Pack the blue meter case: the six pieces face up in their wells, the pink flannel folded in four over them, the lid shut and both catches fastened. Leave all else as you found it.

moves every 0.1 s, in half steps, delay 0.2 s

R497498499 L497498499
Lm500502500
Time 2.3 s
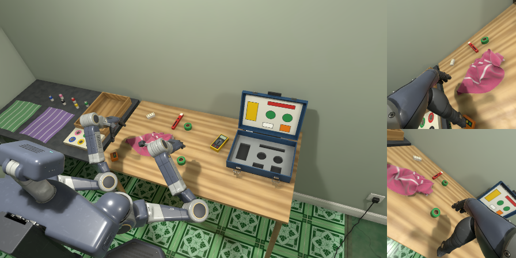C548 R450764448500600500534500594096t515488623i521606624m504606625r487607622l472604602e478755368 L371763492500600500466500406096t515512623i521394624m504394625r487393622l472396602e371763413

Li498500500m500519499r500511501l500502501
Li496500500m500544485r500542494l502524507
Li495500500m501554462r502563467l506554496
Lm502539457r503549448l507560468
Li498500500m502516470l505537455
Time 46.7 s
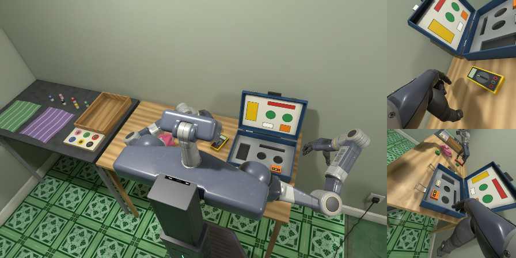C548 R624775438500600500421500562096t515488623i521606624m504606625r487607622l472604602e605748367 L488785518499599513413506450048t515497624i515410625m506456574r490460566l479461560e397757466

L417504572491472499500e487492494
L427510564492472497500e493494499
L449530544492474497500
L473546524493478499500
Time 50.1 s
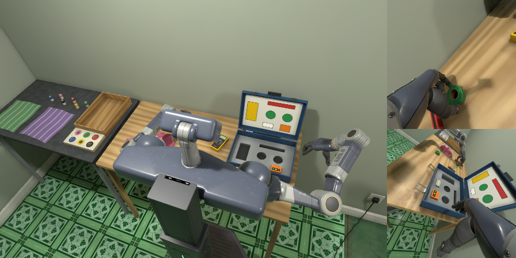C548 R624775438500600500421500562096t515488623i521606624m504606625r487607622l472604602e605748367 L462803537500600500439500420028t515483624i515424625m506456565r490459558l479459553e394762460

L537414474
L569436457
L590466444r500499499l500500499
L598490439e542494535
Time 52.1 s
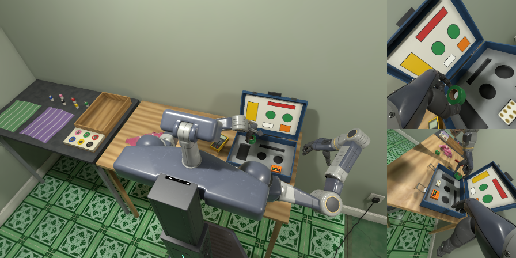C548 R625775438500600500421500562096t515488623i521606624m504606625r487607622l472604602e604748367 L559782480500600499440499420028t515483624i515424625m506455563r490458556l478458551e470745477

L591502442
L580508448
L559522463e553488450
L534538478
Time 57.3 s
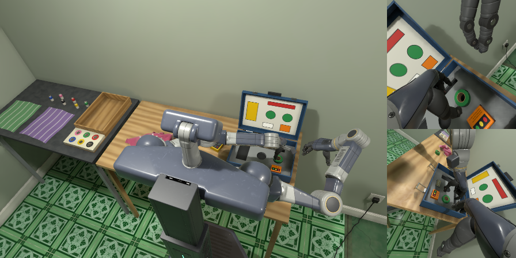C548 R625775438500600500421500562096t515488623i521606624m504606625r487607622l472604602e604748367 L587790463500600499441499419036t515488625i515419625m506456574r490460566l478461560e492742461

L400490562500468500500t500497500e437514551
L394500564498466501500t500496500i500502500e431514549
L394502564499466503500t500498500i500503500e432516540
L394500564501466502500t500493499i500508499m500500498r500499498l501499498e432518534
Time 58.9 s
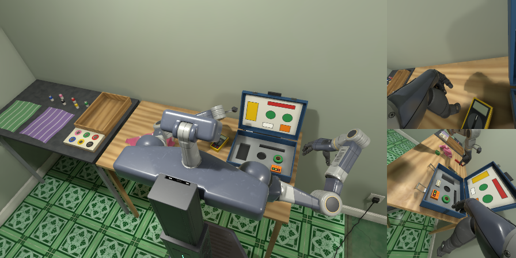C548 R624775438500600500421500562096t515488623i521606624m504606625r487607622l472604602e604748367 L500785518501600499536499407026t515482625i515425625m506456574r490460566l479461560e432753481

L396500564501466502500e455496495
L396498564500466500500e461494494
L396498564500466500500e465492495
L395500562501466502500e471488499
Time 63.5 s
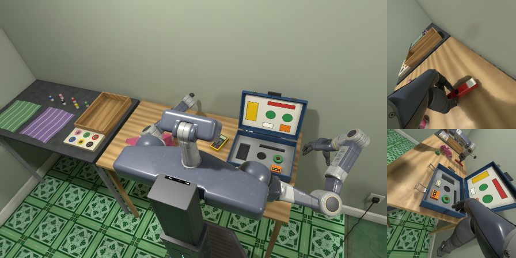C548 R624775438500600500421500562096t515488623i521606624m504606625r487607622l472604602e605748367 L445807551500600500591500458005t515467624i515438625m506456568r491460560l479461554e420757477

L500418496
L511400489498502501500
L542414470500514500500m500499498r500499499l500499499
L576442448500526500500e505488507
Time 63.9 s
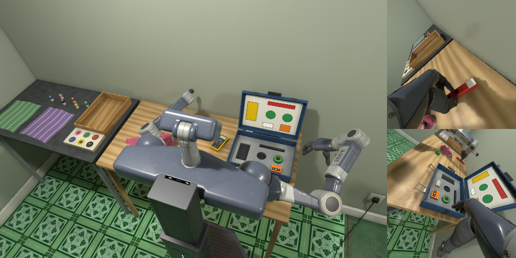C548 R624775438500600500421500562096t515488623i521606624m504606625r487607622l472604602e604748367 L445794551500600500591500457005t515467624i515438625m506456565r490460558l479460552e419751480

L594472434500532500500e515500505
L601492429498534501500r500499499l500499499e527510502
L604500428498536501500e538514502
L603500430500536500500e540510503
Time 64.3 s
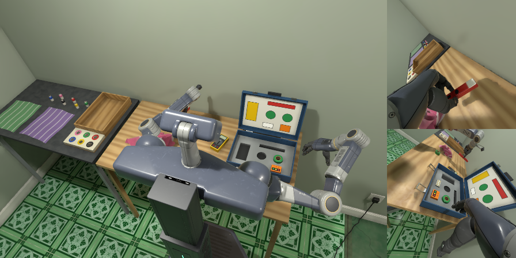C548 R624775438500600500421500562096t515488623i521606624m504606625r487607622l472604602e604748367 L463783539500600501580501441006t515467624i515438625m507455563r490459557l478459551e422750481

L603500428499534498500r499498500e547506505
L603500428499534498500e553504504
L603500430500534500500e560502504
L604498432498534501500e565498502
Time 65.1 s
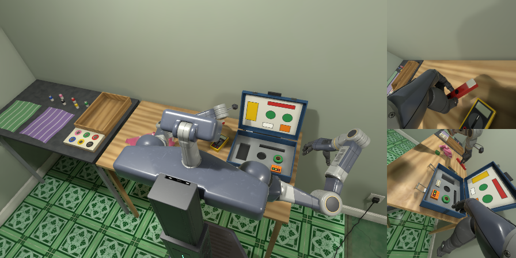C548 R625775438500600500421500562096t515488623i521606624m504606625r487607622l472604602e604748367 L510783509499600500538500408006t515467624i515438625m507455563r489457556l478458551e447751482

L615498454499536498500e578480486
L614498456501536497500e579476481
L615498458501534497500
L615496458501534497500
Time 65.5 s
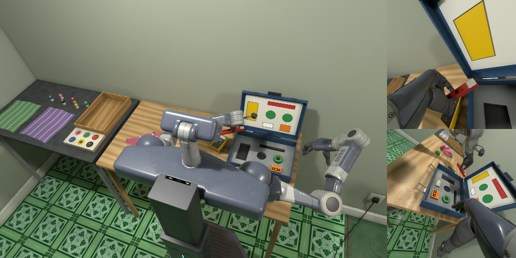C548 R625775438500600500421500562096t515488623i521606624m504606625r487607622l472604602e604748367 L536783499499600500513500401006t515467624i515438625m507455563r489457556l478458551e465746479

L615498458499534498500
L615498460499534498500e579472455
L612500461501534497500e575470450
L602504465501532497500e566476445
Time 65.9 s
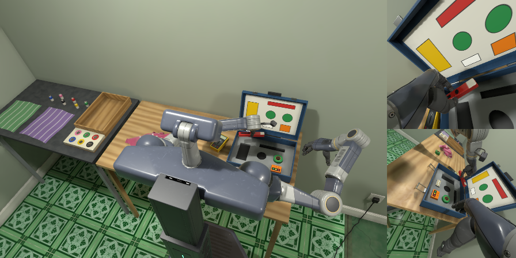C548 R624775438500600500421500562096t515488623i521606624m504606625r487607622l472604602e604748367 L562783490499600500487500401006t515467624i515438625m507455563r489457556l478458551e483741470

L576520474501524497500
L547536483501516497500
L521548494
L506554498
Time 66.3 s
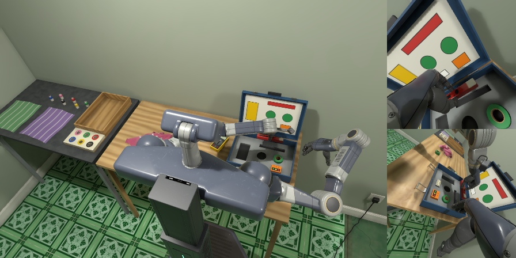C548 R625775438500600500421500562096t515488623i521606624m504606625r487607622l472604602e605748367 L582787482499600500466500406006t515467624i515438625m507455563r489457556l478458551e494739459

L498550501
L496540501
L496524500
hold
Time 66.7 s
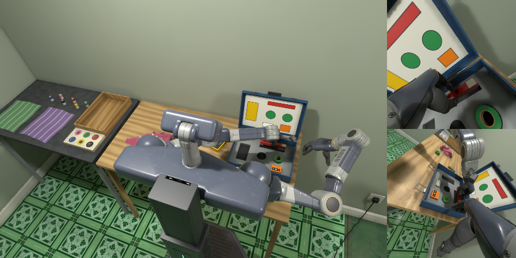C548 R624775438500600500421500562096t515488623i521606624m504606625r487607622l472604602e605748367 L584798482500600500465500406006t515467624i515438625m507455563r489457556l478458551e495743456

hold
hold
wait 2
L496498500
hold
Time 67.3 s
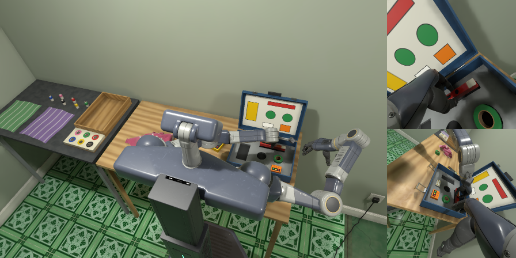C548 R624775438500600500421500562096t515488623i521606624m504606625r487607622l472604602e605748367 L584800482500600501465501406006t515467624i515438625m507455563r489457556l478458551e495744456

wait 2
L497498497
L498500494503498501500
L498504494505498502500
L497506497
L496508500
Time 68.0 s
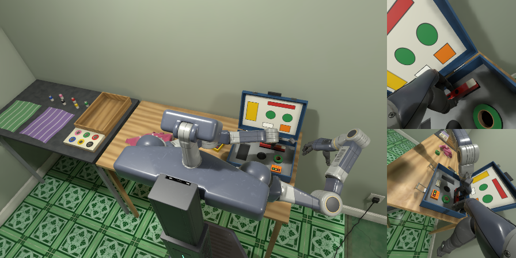C548 R624775438500600500421500562096t515488623i521606624m504606625r487607622l472604602e605748367 L584800482499600502465502406006t515467624i515438625m507455563r489457556l478458551e496744455

L496508500
L497508499
L497510499
L497506497
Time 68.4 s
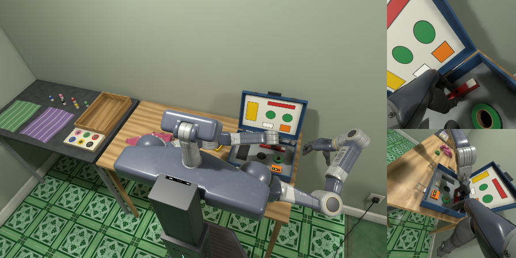C548 R624775438500600500421500562096t515488623i521606624m504606625r487607622l472604602e605748367 L584803482499600503465502406006t515467624i515438625m507455563r489457556l478458551e496745454

L497502497
hold
hold
hold
Lt501491498i502510497
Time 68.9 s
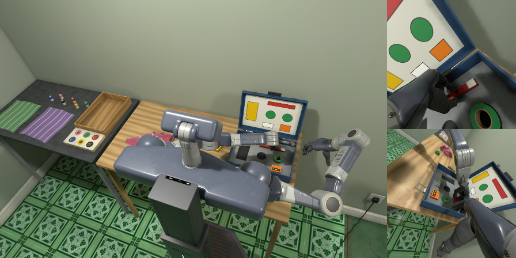C548 R624775438500600500421500562096t515488623i521606624m504606625r487607622l472604602e605748367 L584804482499600503465502406006t515467624i515438625m507455563r489457556l478458551e496745454

L497496499t500499500i500501500
Lt500501500i500499500
Lt500502500i500497500
Lt500503500i500497500
Lt500505500i500495500m500500502r500501502l500501501
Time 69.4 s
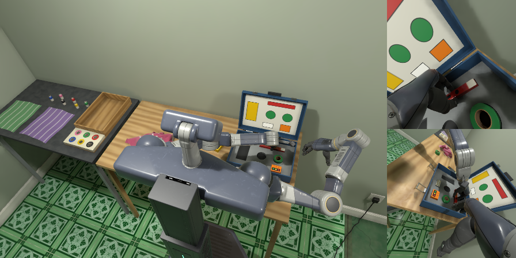C548 R624775438500600500421500562096t515488623i521606624m504606625r487607622l472604602e605748367 L584804482499600503465502406009t514469624i515436626m507455563r489457556l478458551e496745454

Li500497500m500502504r500502504l500501504
Lm500502507r500502506l501502506
Lt501502500m500501507r500500504l500500504
Lm500500503r500499503l500500503
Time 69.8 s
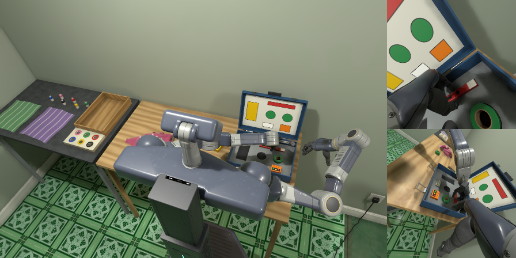C548 R624775438500600500421500562096t515488623i521606624m504606625r487607622l472604602e605748367 L584804482499600503465502406015t514474624i515431626m507457567r490459560l478460554e496745454

Lm500500502r500500502
Lm500500502l501500502
L497496499r500501501
L497494497m500500502r500501501
L497490497m500499502l500501501
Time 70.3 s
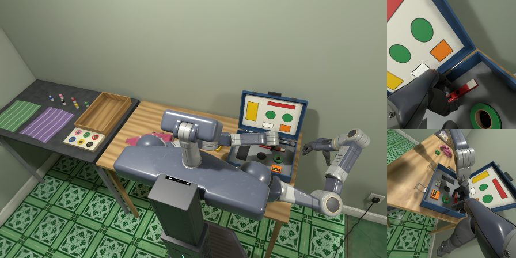C548 R624775438500600500421500562096t515488623i521606624m504606625r487607622l472604602e605748367 L584804482499600503465502406016t515475624i515431626m507457572r490459564l478460558e496745454

L496482500r500501501
L496474500r500500501
L496472500r500500501l501500501
L496478500
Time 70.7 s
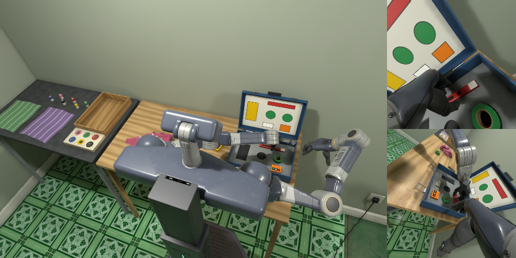C548 R624775438500600500421500562096t515488623i521606624m504606625r487607622l472604602e605748367 L584800482499600503465502406016t515475624i515431626m507456574r490460565l478461559e496744455

L496488500
hold
hold
hold
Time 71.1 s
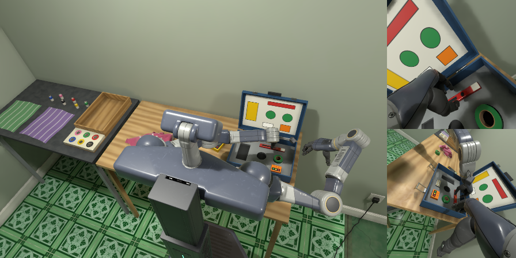C548 R624775438500600500421500562096t515488623i521606624m504606625r487607622l472604602e605748367 L584797482499600503465502406016t515475624i515431626m507456574r490459566l479461560e495743456

Ri499500500m500495500r500499500
Ri497500500m500471496r500482501l500495503
Ri496500500m501447477r501452490l503467506
Ri495500500m502449460r502439461l507440489
Rm502471456r502458450l507444459
Rl502473455
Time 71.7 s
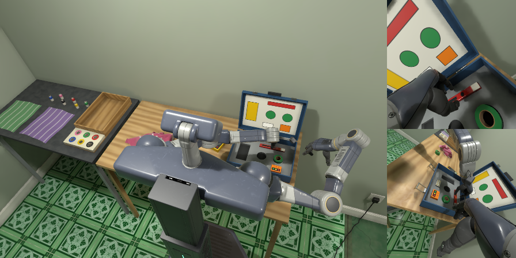C548 R624775438500600500421500562076t515488623i517605624m505553602r488555608l476566607e605748367 L584797482499600503465502406016t515475624i515431626m507456574r490459566l479461560e496743456

Rm500499490r501498482l501496474
Rm500499497
Rr500500498l501500498
Rr500500498
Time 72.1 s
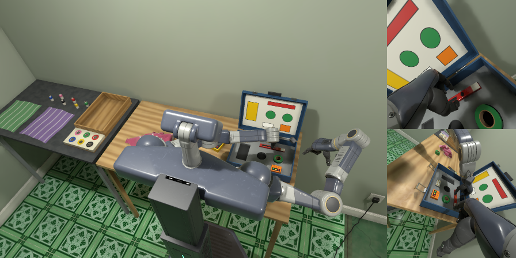C548 R624775438500600500421500562072t515488623i515605624m506544575r490540568l479539564e605748367 L584797482499600503465502406016t515475624i515431626m507456574r490459566l479461560e496743456

Rl500500498
Rr500500498l500500498
Rl500500498
hold
R490498502t500505502i500490502 L495492498
R472500511t500512502 L488472498e493486514
R450502525t500508501i500492501 L473458502499502498500
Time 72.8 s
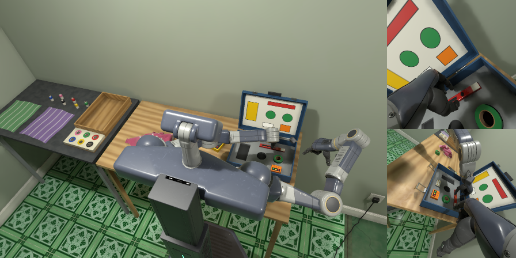C548 R624775438500600500421500562071t515488623i515605624m506543574r490540566l479539560e604749367 L584797482499600503465502406016t515475624i515431626m507456574r490459566l479461560e495743456

R428506536t500506501i500494501l500500499 L438466506500504500500
R414506543t500500499i500499500e490524513 L406482508498504501500
R402506550t500505501i500495501e490522519 L390488510498506501500
R392508554t500514501i501486501m500500497r500500498l500501498e490524528 L380490512498508501500
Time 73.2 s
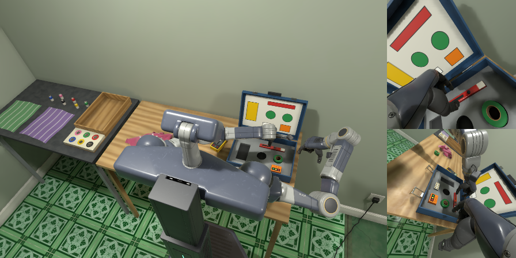C548 R613776444500600500421500562055t515498625i515593626m506543574r490540566l479539560e602753369 L575791482499600503464502407016t515475624i515431626m507456574r490459566l479461560e484744468

R391508555t500502500i500499500m500501500r500501500l501500500e488524535 L375490510498508501500e389526551
R391508557t500506500i500496500m500500499r500501499l501500499e489520541 L375488510498508501500e386522539
R390508558t500492499i500510499m500500502r500500501l500500501e489516548 L376488509499508503500e386520527
R389508556i500507499l500500501e489512552 L375490510499508503500e384520517
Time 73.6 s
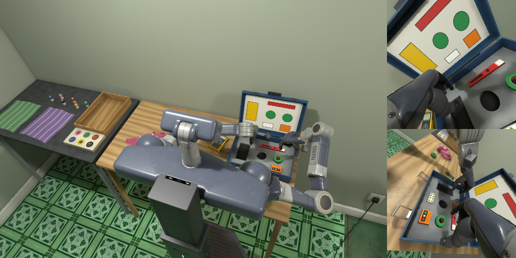C548 R590778457501600500421501562045t515505625i515587627m506544573r490540565l479539559e600758376 L549788485500600502459502409016t515475624i515431626m507456574r490459566l479461560e459751479

R389510556e488508556 L375490512499506503500e379518506
R390510558t500498499e487504564 L375490512499506503500e377514494
R391508557e483502570 L377488511498508501500e372510483
R391508557e480498573 L375488510498508501500e369508469
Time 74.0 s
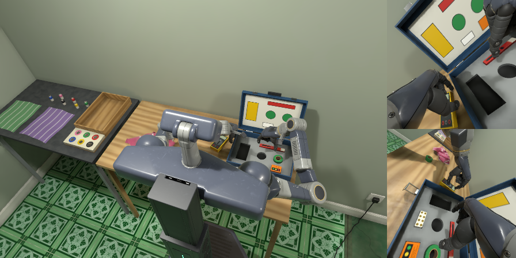C548 R565780469500600500421501561054t515499625i515594626m506544574r490540566l479539559e597760389 L522786487500600502454502411016t515475624i515431626m507456574r490459566l479461560e432755480

R389508556e474494575 L375488510498508501500e369506454
R391508555501502502500e467492578 L376490509498508501500e371502438
R393508556e461490580 L377488511499508503500e376498423
R393510556e455488581 L379488510499508503500e385496408
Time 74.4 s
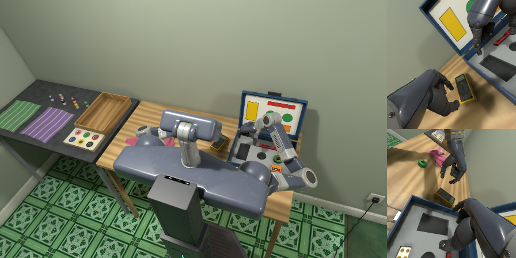C548 R541782482500600499421501562055t515499624i515594626m506544574r490540566l479539560e592759406 L495783490501600501449501414016t515475624i515431626m507456574r490459566l479461560e402756470

R397510555e449488577 L379488510500506500500e395492394
R406514551e447490567 L377488511500506500500
R433528536 L377488511498508501500
R461546522 L379486510498508501500
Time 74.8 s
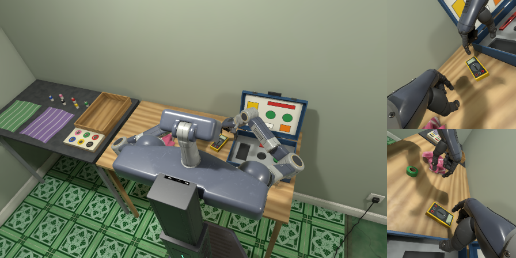C548 R517785495500600499422501562055t515499624i515594626m506544575r490540566l479539560e581756422 L468781492500600501444501417016t515475624i515431626m507456574r490459566l479461560e379755447

R486550508 L379486510500506500500
R498544501 L379488510500506500500
R504526499 L380488507499508503500
R503510497502500499500 L381488509499508503500e498506447
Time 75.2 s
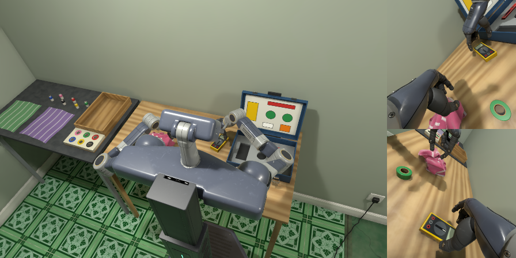C548 R509794499500600499422500562055t515499624i515594626m506544575r490540566l479539560e576760424 L441778495501600501440501420016t515475624i515431626m507456574r490459566l479461560e370753422

L388488511500508500500e520542475
L400490508500508500500e528552495
R502498499 L424492505e517528504
L449494501499502503500e505508507
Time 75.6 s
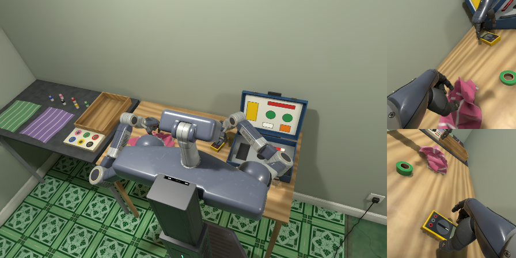C548 R510797499500600500422500562055t515499624i515594626m506544575r490540566l479539560e576760423 L415776497501600501435501424017t515475624i515431626m507456574r490459566l479461560e373760414

L474496500499502503500
hold
hold
hold
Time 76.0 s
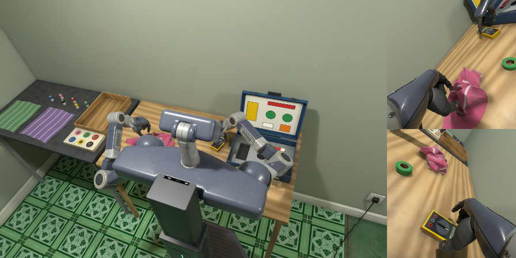C548 R510797499500600500422500562055t515499624i515594626m506544575r490540566l479539560e576761423 L406775498501600500434501425017t515475624i515431626m507456574r490459566l479461560e373761414

hold
hold
R503498497 L505500496
hold
L503498497
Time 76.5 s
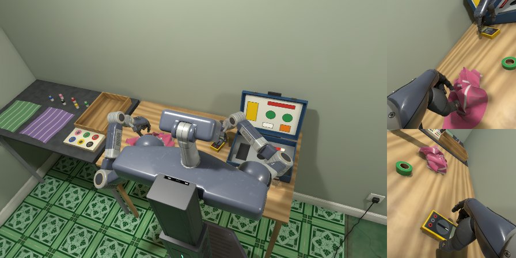C548 R510797499500600500422500562055t515499624i515594626m506544575r490540566l479539560e576761423 L406775498500600500433500425017t515475624i515431626m507456574r490459566l479461560e373761414

hold
hold
R501502497t500503500
R503518497500502500500t500506500i500496500
R504534494500504500500
